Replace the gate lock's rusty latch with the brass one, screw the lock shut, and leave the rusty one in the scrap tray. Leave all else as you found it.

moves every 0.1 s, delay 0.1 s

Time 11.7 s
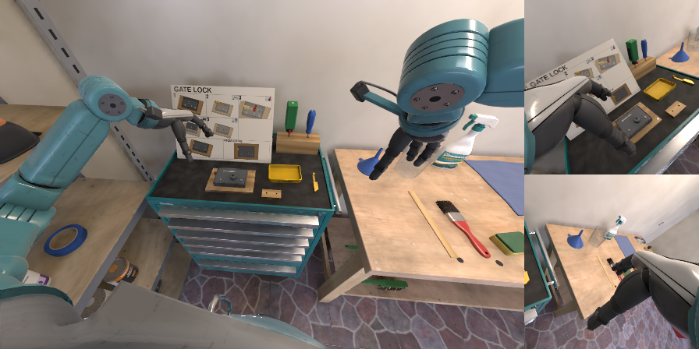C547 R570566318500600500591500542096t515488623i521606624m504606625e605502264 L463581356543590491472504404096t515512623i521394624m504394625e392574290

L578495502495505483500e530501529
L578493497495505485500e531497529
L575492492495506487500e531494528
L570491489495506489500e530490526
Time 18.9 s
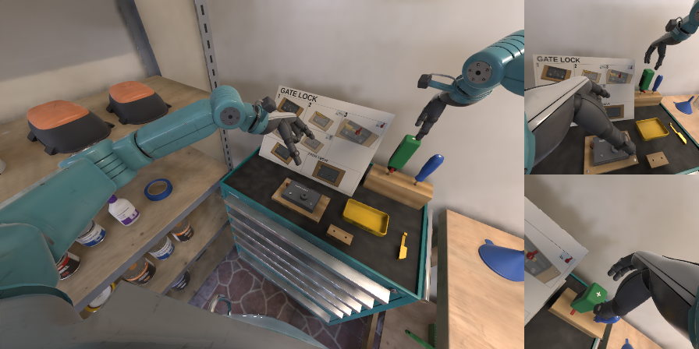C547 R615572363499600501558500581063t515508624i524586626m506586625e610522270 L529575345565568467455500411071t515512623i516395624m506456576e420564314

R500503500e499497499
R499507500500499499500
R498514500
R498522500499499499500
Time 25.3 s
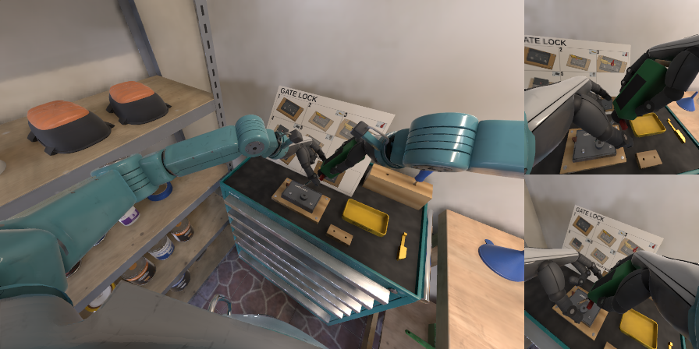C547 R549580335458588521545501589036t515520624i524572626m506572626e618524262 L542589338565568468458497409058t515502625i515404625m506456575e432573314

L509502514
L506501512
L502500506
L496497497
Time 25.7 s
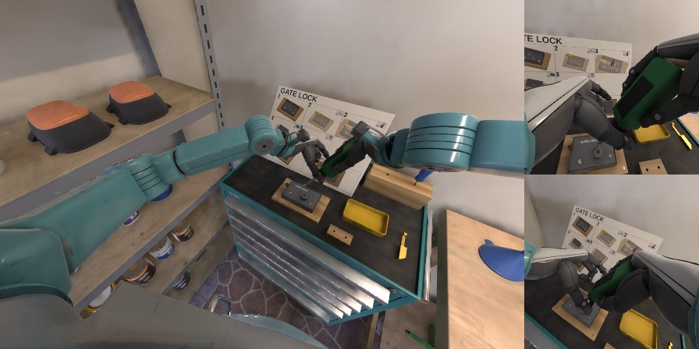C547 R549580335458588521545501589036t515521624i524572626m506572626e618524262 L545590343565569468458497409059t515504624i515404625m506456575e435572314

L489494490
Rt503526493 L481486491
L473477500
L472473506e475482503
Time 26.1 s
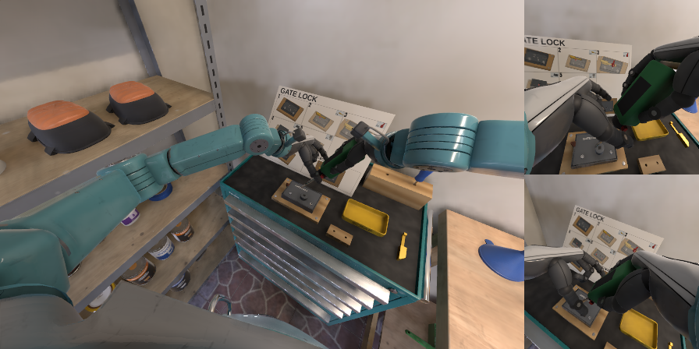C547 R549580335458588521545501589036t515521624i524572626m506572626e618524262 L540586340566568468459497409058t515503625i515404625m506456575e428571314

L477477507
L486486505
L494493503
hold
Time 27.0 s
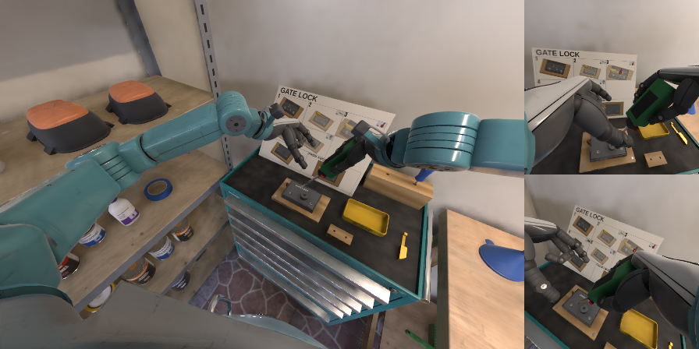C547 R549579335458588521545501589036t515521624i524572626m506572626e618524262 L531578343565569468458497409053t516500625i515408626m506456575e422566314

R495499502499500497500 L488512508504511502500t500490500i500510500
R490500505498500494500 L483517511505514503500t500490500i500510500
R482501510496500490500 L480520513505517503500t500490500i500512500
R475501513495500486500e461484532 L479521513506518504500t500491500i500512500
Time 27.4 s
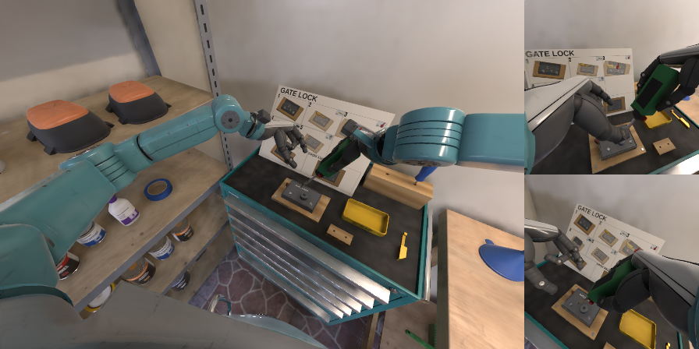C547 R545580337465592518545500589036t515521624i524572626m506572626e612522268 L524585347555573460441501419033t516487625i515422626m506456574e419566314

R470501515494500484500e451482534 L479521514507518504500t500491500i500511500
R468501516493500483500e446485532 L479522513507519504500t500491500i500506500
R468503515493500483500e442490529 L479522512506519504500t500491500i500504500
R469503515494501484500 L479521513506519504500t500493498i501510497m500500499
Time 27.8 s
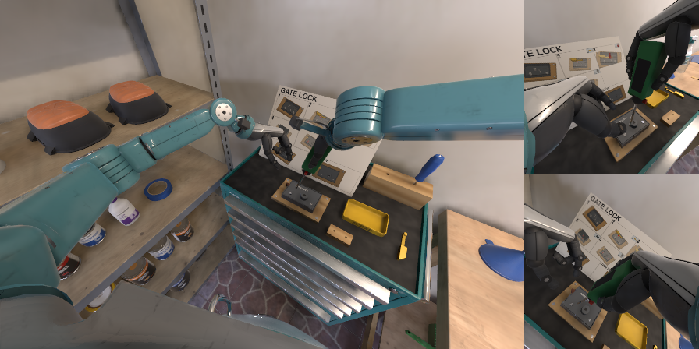C547 R533582343489599508545498589036t516521624i524572626m506572626e590516281 L515595352539580454422503438018t516477625i516432626m506456574e422567314

R475506511495501487500 L479522513507519504500t500499500i500502500m501500500
R482508508497500490500 L480522512507519504500t500497499i500503499
R491508505499500494500 L480522512507518504500t501488497i501509497m500500498
R497507502 L480522512507518505500t500499500i500499500m499500500
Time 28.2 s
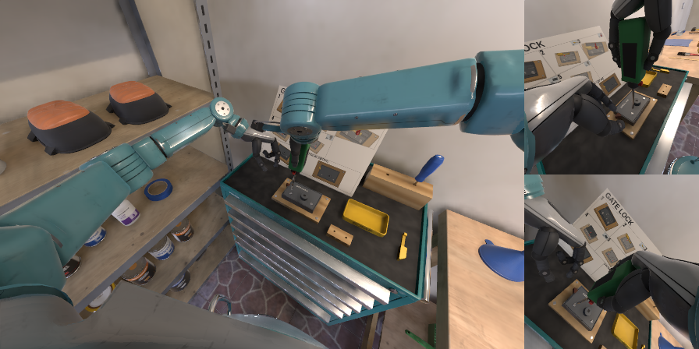C547 R526585346504600503545496589036t516521624i524572626m506572626e574518287 L505604357523586454408503461008t516471623i516439624m507456574e429567316

R500504500500500500500 L481520512506518505500t499502501i499495501
L482519511506517504500m500500501
L486515508505513503500
L490510505503508502500
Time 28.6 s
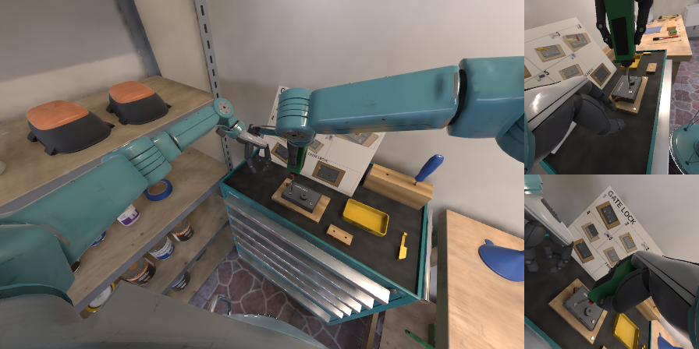C547 R526587347504600503545496589036t516521624i524572626m506572626e574519287 L497612362508590457401501484012t515473624i515435625m506456574e439564318

L495504503502504501500
hold
hold
hold
R500500500
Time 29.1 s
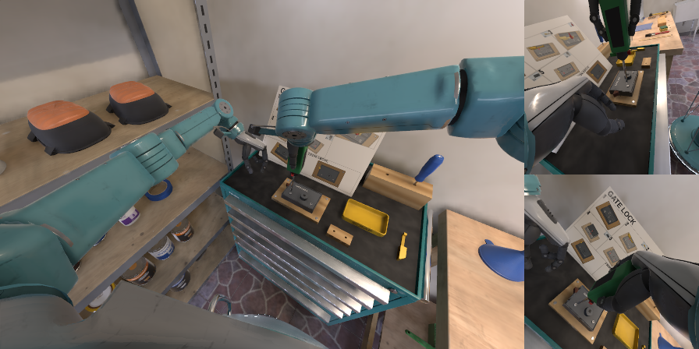C547 R526586347504600503545496589036t516521624i524572626m506572626e574519287 L496614363506591458401500488013t515473624i515434625m506456574e441563318

R500503500
R500506499
R500506499
R500506499
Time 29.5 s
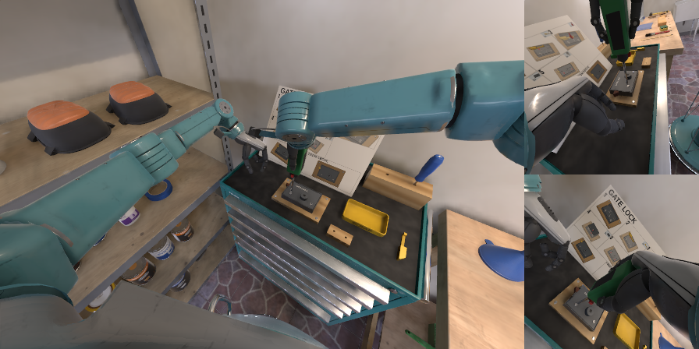C547 R526589346504600503545496589036t516521624i524572626m506572626e574520287 L496613363505591458401500487013t515473624i515434625m506456574e441563318

R500506500
R500507500t501526493i498486496
R500508500
hold
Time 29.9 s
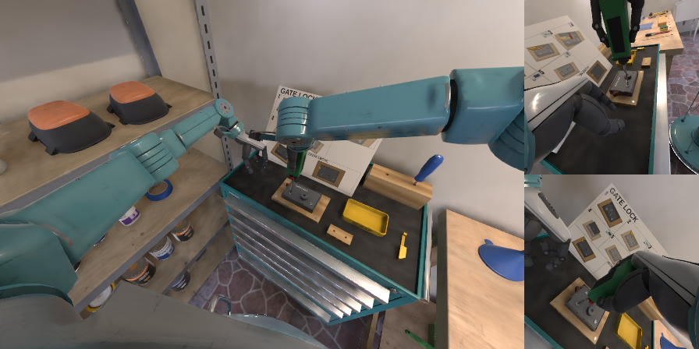C547 R526590347504600503545495589036t516520624i523572625m506571625e574521288 L496613363506591458401500487013t515473624i515434625m506456574e441563319

Rt501529491i499485496m500486495
R501507500t501531490i499484496m500485494
Rt501532490m500484494
Rt502533489i498483495
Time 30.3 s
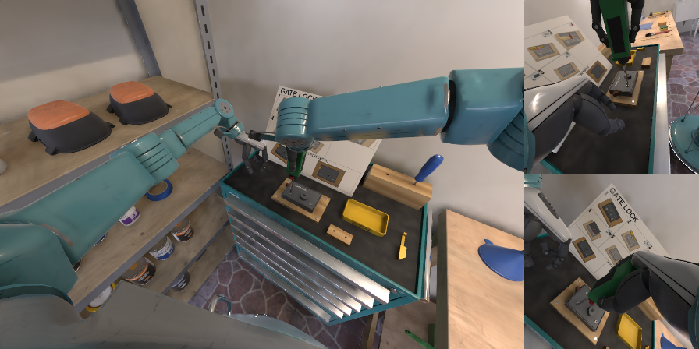C547 R526590347504600503545495589036t515521624i524571625m507571625e574521288 L496613363506591458401500487013t515473624i515434625m506456574e441563319

Rm499483494
hold
hold
hold
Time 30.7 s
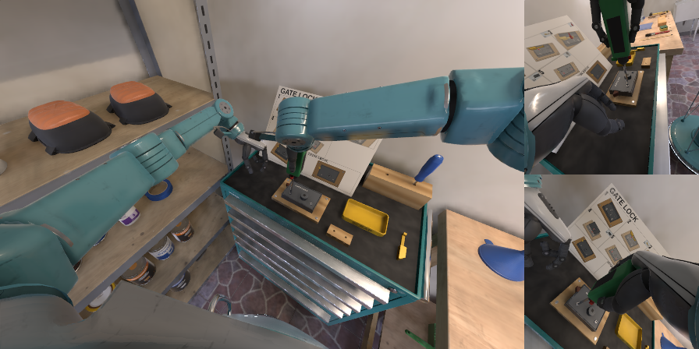C547 R526590347504600503545495589035t515521624i524571625m506571625e574521288 L496613363506591458401500487013t515473624i515434625m506456574e441563319

hold
hold
Rt502532490i498484496m500484494
hold
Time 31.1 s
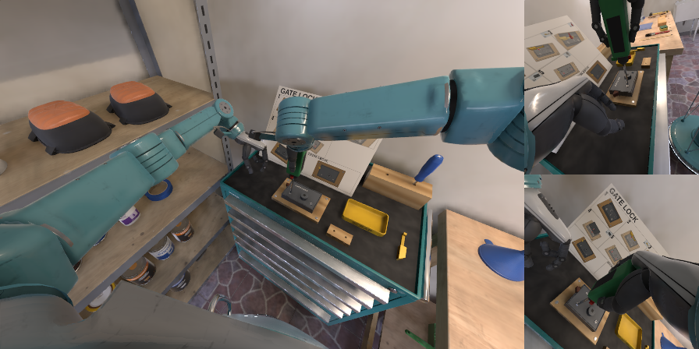C547 R526590347503600503545495589035t515521624i523571625m506571625e574521288 L496613363506591458401500487013t515473624i515434625m506456574e441563319

hold
hold
hold
R501507500
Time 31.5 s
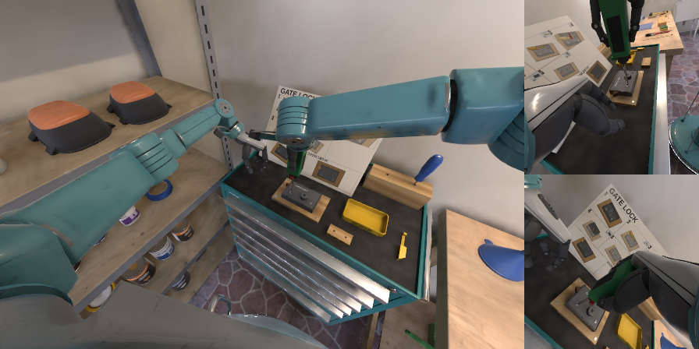C547 R526590347503600503545495589035t515521624i523571625m507571625e574521288 L496613363506591458401500487013t515473624i515434625m506456574e441563319

hold
hold
hold
hold
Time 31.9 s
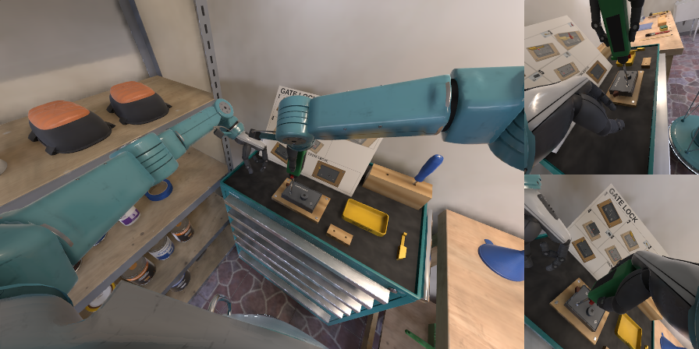C547 R526589347503600503545495589035t515521624i523571625m507571625e574521288 L496613363506591458401500487013t515473624i515434625m506456574e441563319

hold
hold
R500508499
hold
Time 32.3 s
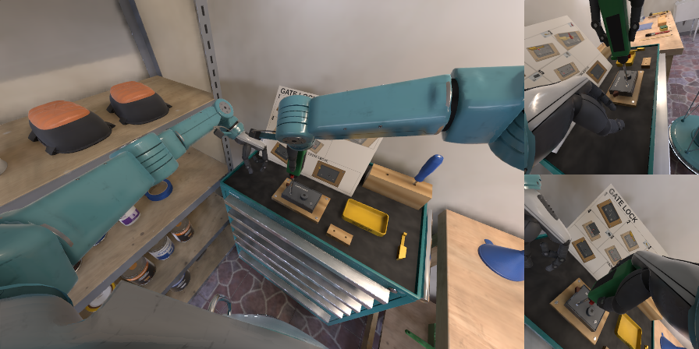C547 R526589347503600503545495589035t515521624i523571625m507571625e574521288 L496613363506591458401500487013t515473624i515434625m506456574e441563319

R500507500
hold
hold
R501508499
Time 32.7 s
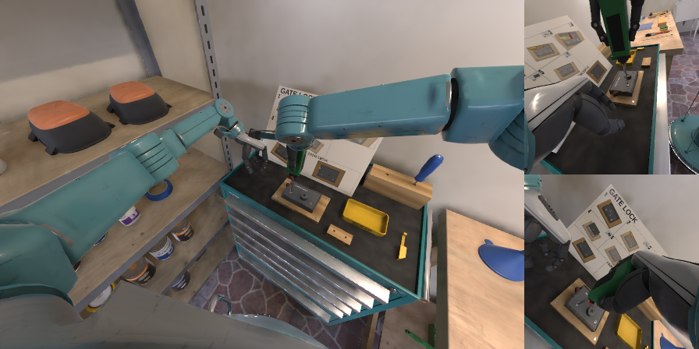C547 R526589347504600503545495589035t515521624i523571625m507571625e574521288 L496613363506591458401500487013t515473624i515434625m506456574e441563319

hold
R501507499
hold
hold
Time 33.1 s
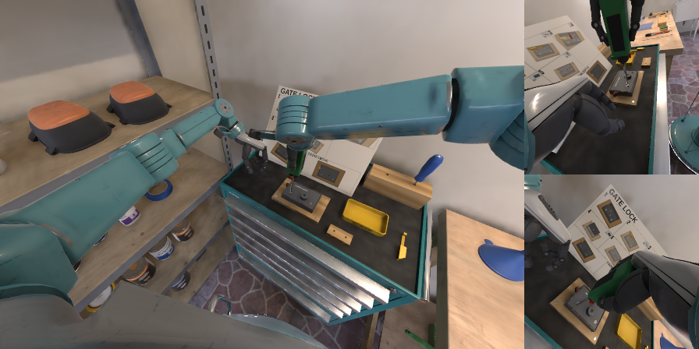C547 R526589347504600504545495589035t515521624i523571625m507571625e574521288 L496613363506591458401500487013t515473624i515434625m506456574e441563319

hold
hold
hold
R501505500
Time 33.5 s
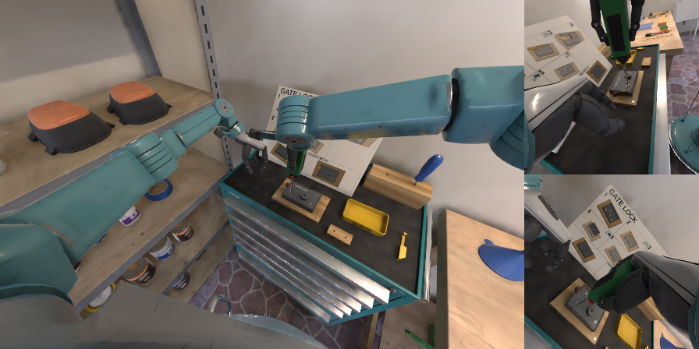C547 R526589347504600504545495589035t515521624i523571625m507571625e574521288 L496613363506591458401500487013t515473624i515434625m506456574e441563319

R501501500
R501495500
R501489500
R503483498
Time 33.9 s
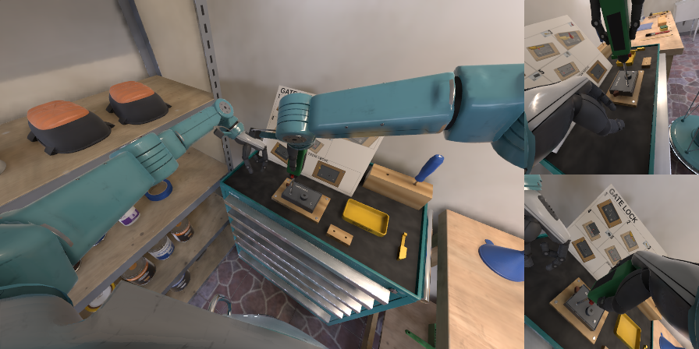C547 R526587346504600503545496589036t515521624i523572625m507571625e574520287 L496613363505591458401500487013t515473624i515434625m506456574e441563318

R507483494t501531491i499484496m499485495 L500500499
R515488489
R522493485
R527498482t502529492i499485497e527491488
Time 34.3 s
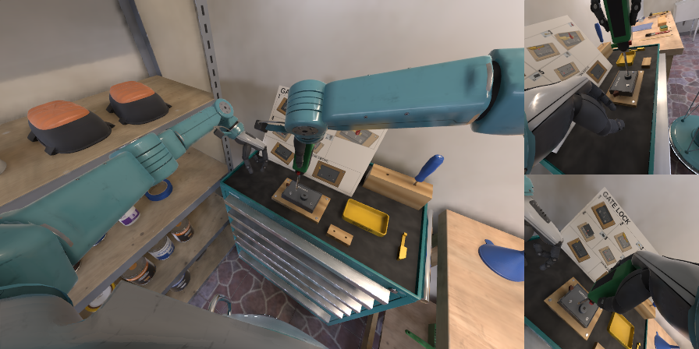C547 R532582342504600503545496589036t514521624i524571625m506572625e581516284 L496614363506591458401500487013t515473624i515434625m506456574e441563318

R528501481
R523505484
R516508489499500500500t502527492i498487496m499486495
R509508495t502526493i498488497
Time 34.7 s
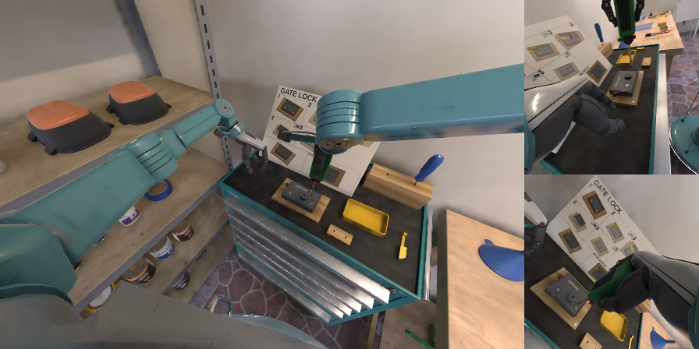C547 R541584336504600503545496589036t514520624i525571626m506571625e591515280 L496613363506591458401500487013t515473624i515434625m506456574e441563319

R503506498t502525494m499487496
R500503499
Rt503527493i499487497
hold
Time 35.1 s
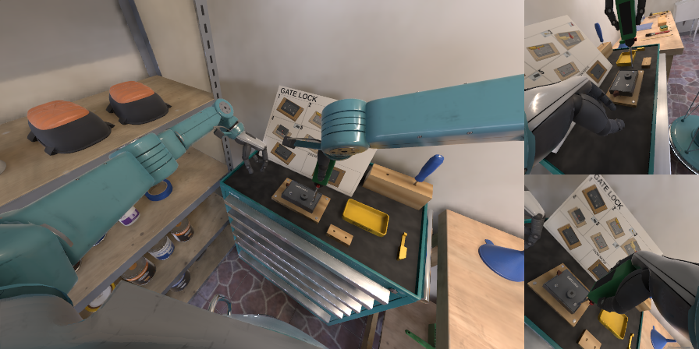C547 R542586335504600503545496589036t515520624i524571626m506572626e592516280 L496613363505591458401500487013t515473624i515434625m506456574e441563318

hold
R499501500
R497504500
R496506500
R498506500
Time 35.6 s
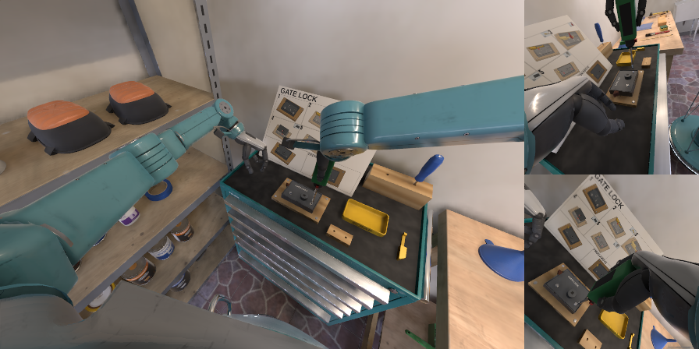C547 R541587335504600502545496589036t515520624i524571626m506572626e591517281 L496613363505591458401500487013t515473624i515434625m506456574e441563319

R500506500
R500506499
R500506499
R500507499
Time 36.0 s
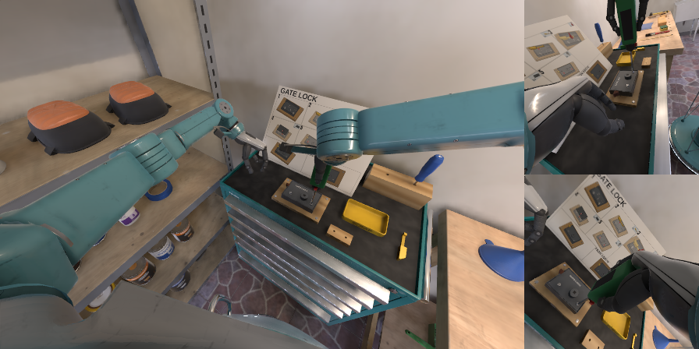C547 R541590336504600503545496589036t515521624i524572626m506572625e590518282 L496613363505591458401500487013t515473624i515434625m506456574e441563319

R500507499499500500500
hold
R500507499t503527492i498486496m500486495
R500507500
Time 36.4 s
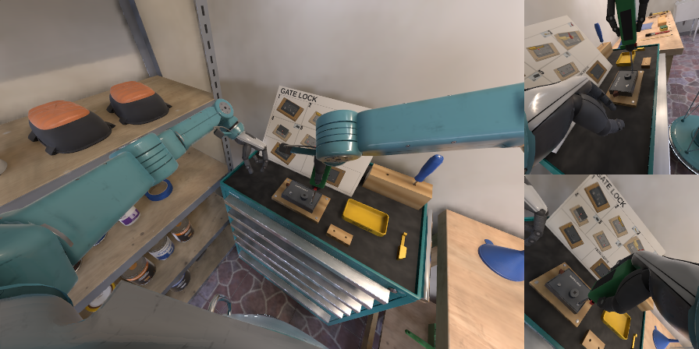C547 R541590336504600503545495589036t515521624i524572626m506572625e590518282 L496614363506591458401500487013t515473624i515434625m506456574e441563319

hold
Rt503531491i498484496m499484495
Rt504534489i498483495m499483494
hold
